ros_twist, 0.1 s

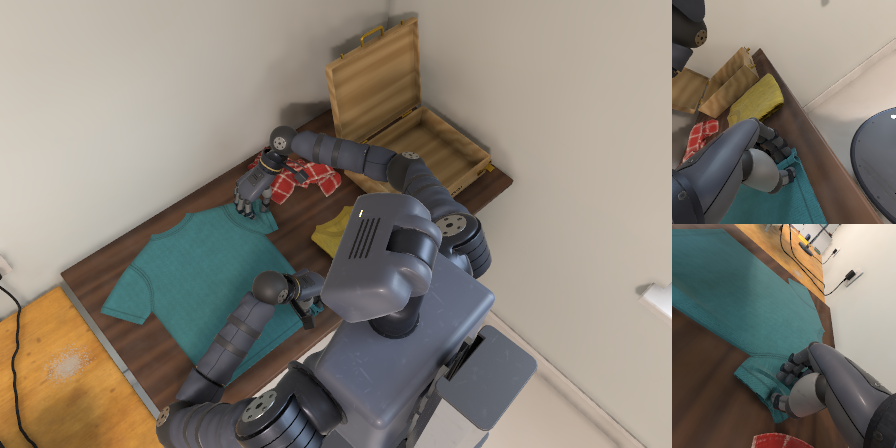R 600 -185 16, 0 0 -100, 18 98 0, 20, tips 15 28 125, 21 62 126, 4 63 125, -12 63 122, -28 67 109. L 301 -89 16, 0 0 -100, 9 100 0, 16, tips 15 -31 125, 21 -63 125, 4 -60 125, -12 -60 122, -28 -63 109. Base. Camera -130 365 1266, 36 -44 -82, -73 -68 4

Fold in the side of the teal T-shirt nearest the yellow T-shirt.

right_twist: {linear: {x: 0.003, y: 0.013, z: -0.009}, angular: {x: 0.00, y: 0.00, z: 0.00}}
right_gripper: {position: 0.009}
right_thumb: {thumb_x: 0.000, thumb_y: 0.010, thumb_z: 0.000}
right_index: {index_x: 0.000, index_y: -0.015, index_z: 0.001}
right_middle: {middle_x: 0.000, middle_y: -0.015, middle_z: 0.001}
right_ring: {ring_x: 0.000, ring_y: -0.017, ring_z: 0.000}
right_little: {little_x: -0.001, little_y: -0.016, little_z: 0.000}
left_twist: {linear: {x: 0.001, y: 0.013, z: -0.010}, angular: {x: 0.00, y: 0.00, z: 0.00}}
left_gripper: {position: 0.007}
left_thumb: {thumb_x: 0.000, thumb_y: -0.013, thumb_z: 0.000}
left_index: {index_x: 0.000, index_y: 0.014, index_z: 0.000}
left_middle: {middle_x: 0.000, middle_y: 0.016, middle_z: 0.000}
left_ring: {ring_x: 0.000, ring_y: 0.016, ring_z: 0.000}
left_little: {little_x: -0.001, little_y: 0.017, little_z: 0.000}
cmd_vel: {linear: {x: 0.000, y: 0.000}, angular: {z: 0.00}}
